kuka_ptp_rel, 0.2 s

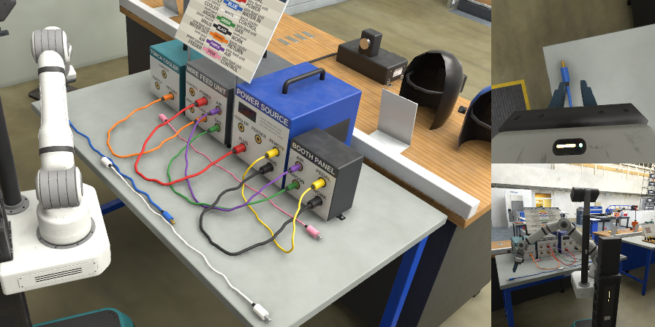R joints -83 40 83 13 37 -30, 120 695 77, -9 37 -92, 97 23 0, 29. Torso joints 459. Base. Camera 35 -1289 1162, 33 74 -59, 93 -36 7

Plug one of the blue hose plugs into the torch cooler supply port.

PTP_REL {A1 -1.25, A2 2.06, A3 -2.19, A4 1.06, A5 0.11, A6 -2.72}
